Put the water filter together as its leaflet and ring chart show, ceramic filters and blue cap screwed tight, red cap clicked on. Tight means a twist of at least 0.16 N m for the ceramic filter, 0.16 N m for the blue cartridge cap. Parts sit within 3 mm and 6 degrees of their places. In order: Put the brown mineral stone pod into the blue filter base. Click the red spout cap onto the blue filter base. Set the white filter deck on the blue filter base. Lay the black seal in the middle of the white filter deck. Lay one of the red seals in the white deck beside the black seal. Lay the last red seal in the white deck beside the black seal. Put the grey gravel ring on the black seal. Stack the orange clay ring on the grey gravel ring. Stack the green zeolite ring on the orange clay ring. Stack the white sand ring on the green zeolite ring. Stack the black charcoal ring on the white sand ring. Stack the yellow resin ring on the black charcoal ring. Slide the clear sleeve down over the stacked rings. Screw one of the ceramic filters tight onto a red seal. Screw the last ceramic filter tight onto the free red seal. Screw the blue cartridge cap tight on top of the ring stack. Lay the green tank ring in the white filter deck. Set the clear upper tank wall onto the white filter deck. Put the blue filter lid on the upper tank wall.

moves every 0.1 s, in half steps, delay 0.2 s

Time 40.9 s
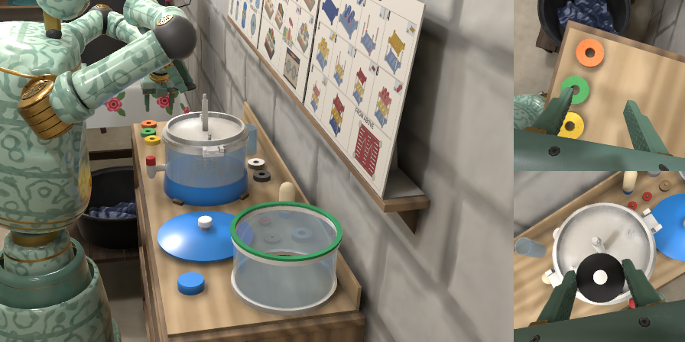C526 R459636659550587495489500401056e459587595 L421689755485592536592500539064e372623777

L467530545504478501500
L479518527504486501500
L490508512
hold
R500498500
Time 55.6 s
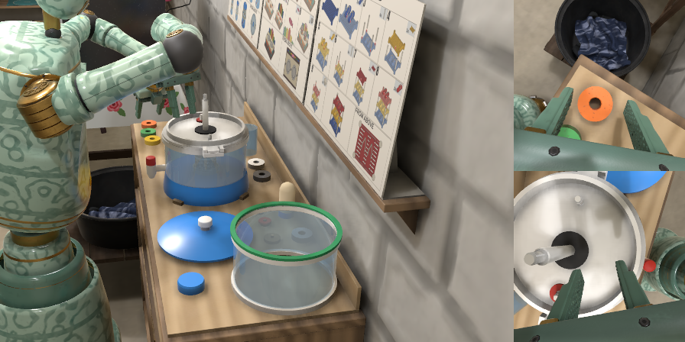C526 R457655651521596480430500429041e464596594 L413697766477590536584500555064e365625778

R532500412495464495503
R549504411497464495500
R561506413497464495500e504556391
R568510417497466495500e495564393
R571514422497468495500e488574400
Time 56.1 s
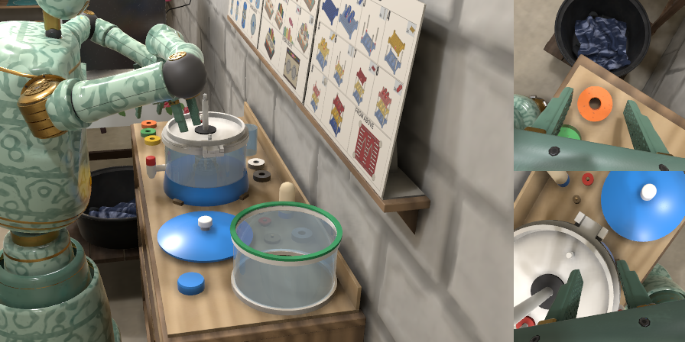C526 R466655630530594486455501411044e466604568 L413697766477590536584500554064e365625778

R574520430497470495500
R579532437499470496503
R579546447499470496500
R577560455499470496500
R571570466499470494500
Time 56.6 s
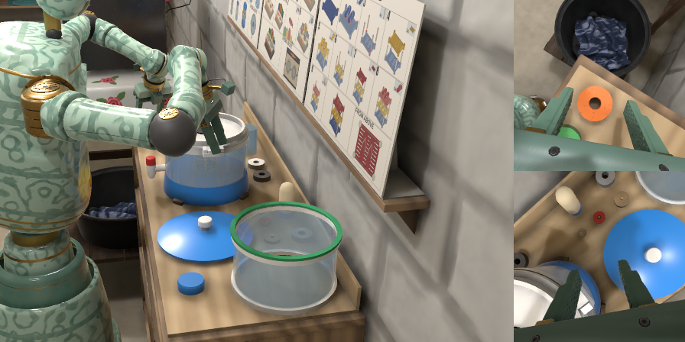C526 R487662612536593494483500402047e461626545 L413697766477590536584500554064e364626778

R568580474501472494500
R564586483501472494500
R559588490501472494500
R550584495501474494500
R543576498501476494500
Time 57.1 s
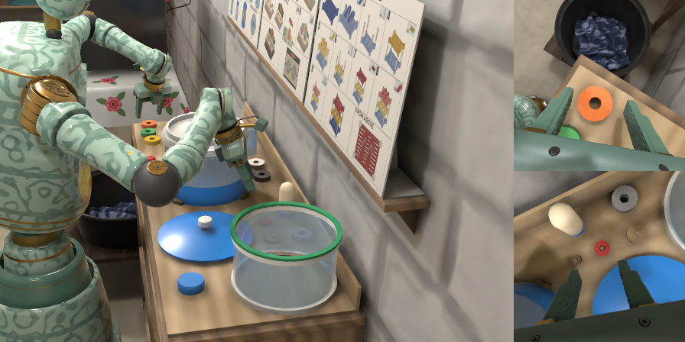C526 R504684606539592504509500400047e453649540 L413697766477590536584500554064e364626778

R531558499501482494500
R518536501501490496500
R508516501
hold
R500500500
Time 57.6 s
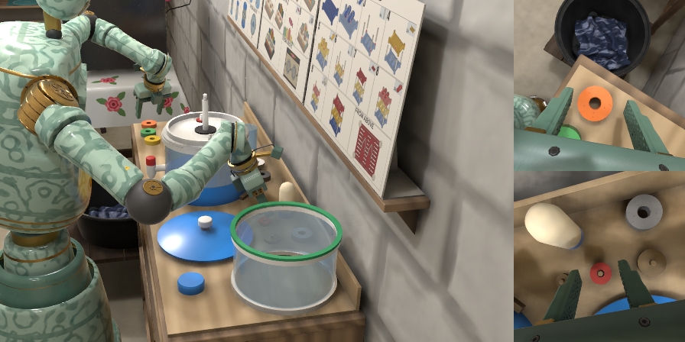C526 R511697606540591510523500403047e450656541 L413697766477590536584500554064e365626778

hold
R500502500
R500510502
R497520504500498498500
R498528502
R500530500
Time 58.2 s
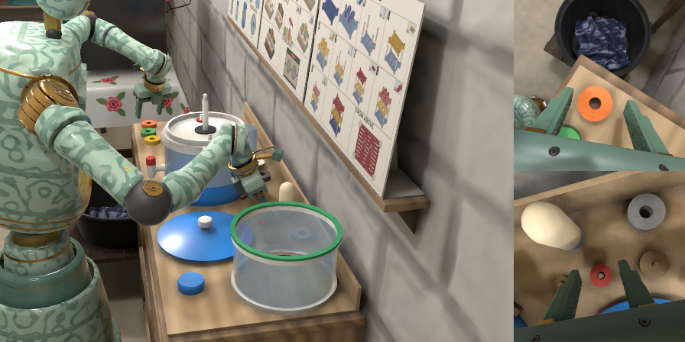C526 R511700607541591510524500403047e450657541 L413697766477590536584500554064e365626778

R500524500
R498514500
R498504500
R500500500
hold
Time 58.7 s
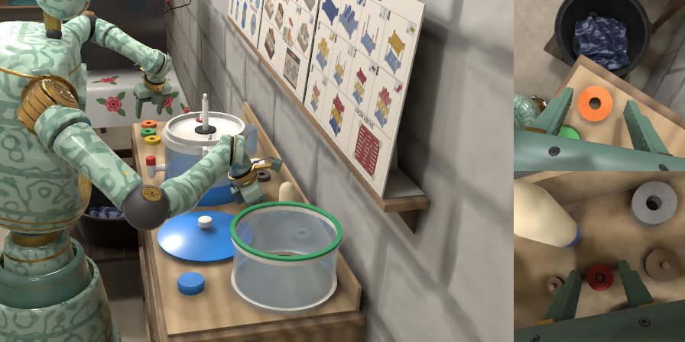C526 R511705607541591510524500403047e449659541 L413697766477590536584500554064e365626778

R500500500500500500478
hold
hold
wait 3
R498488502
R498474502500498500500
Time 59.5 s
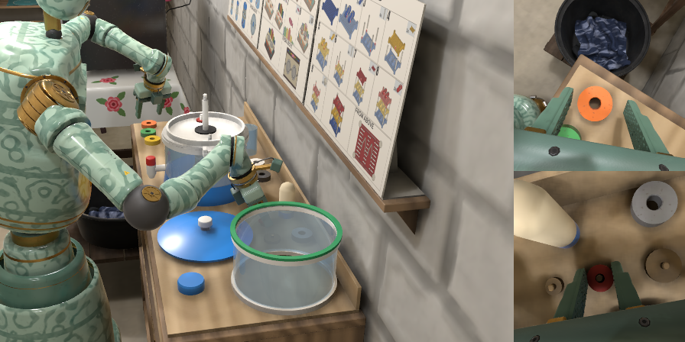C526 R512705607541591510524500403031e449659541 L413697766477590536584500554064e365626778

R493458503500490500500
R487448504500478500500
R483446505500470500500
R478450508500466500500
R476452510500462500500
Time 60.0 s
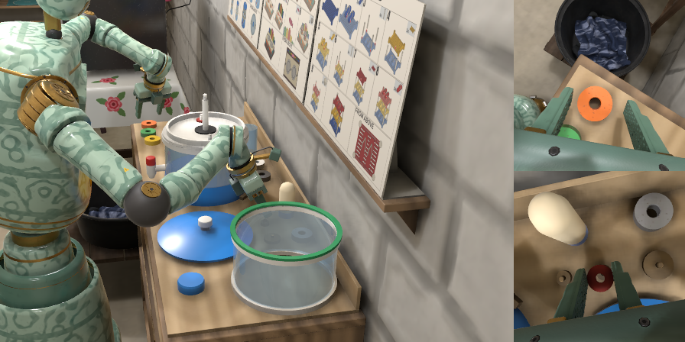C526 R510695607540590514534500406031e449655538 L413697766477590536584500554064e365626778

R472452509502462500500
R472452509502462502500
R470452509500462500500
R470452509500462500500
R468452510500462500500
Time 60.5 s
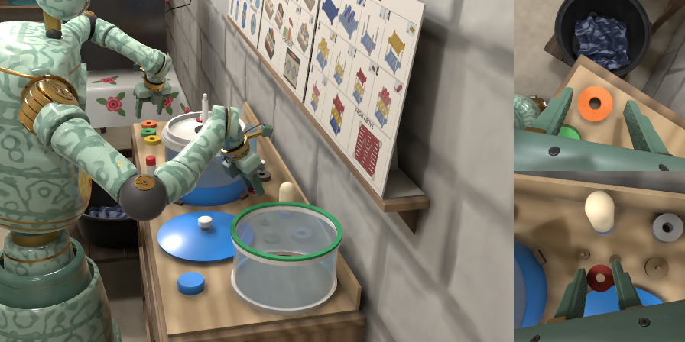C526 R502681610532590529567500426031e449649534 L413697766477590536584500554064e365626778

R467452512500462500500
R467452512500464500500
R465452516500462502500
R462452521502462502500
R460454527502462500500
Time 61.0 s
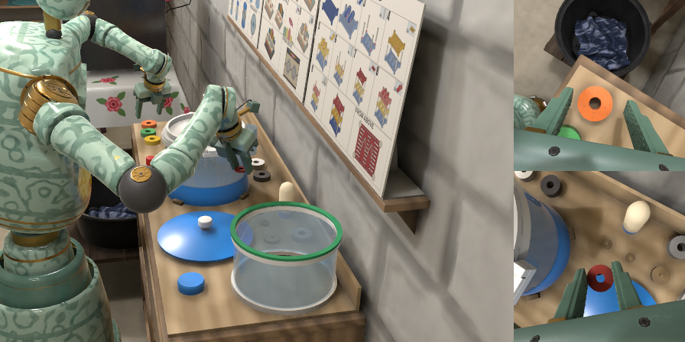C526 R494670613522590537587499450031e450643533 L413697766477590536584500554064e365626778

R459458533500462500500
R455464545500462500500
R453472555500464500500
R455482559500466502500
R459490558500468502500
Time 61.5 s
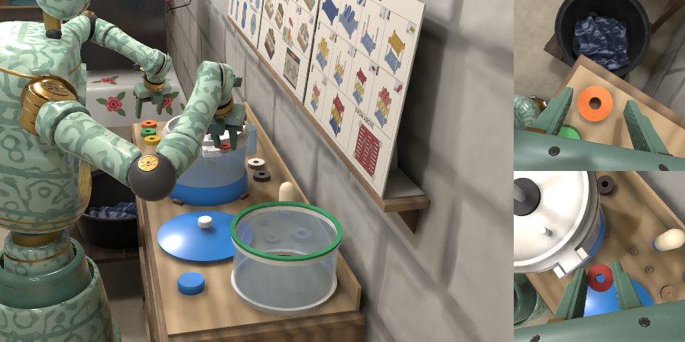C526 R482658624506590542599500487031e456639539 L413697766477590536584500554064e365626778

R469496545500476500500
R480500529500486500500
R490500512
hold
hold
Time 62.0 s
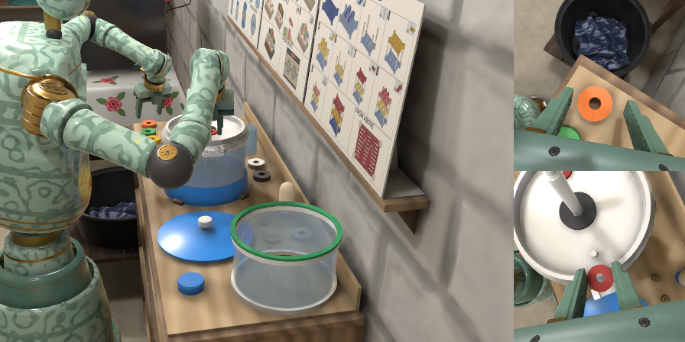C526 R475657634497591542600500506031e461639548 L413697766477590536584500554064e365626778

hold
R498502512
R498504524
R497506530
R497506530
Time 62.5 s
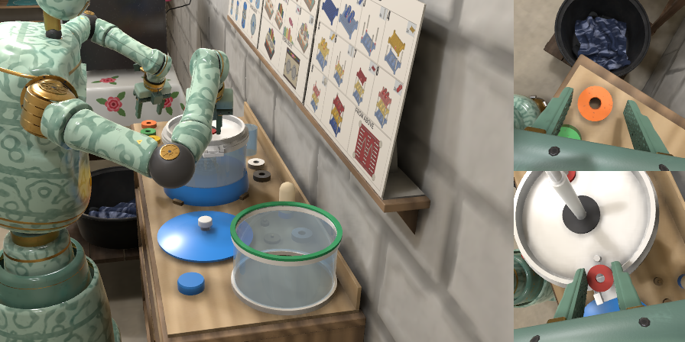C526 R474658638497591542600500506031e462640550 L413697766477590536584500555064e365626778

R496508520
R498510510
R500512502
R498514500
R498514500
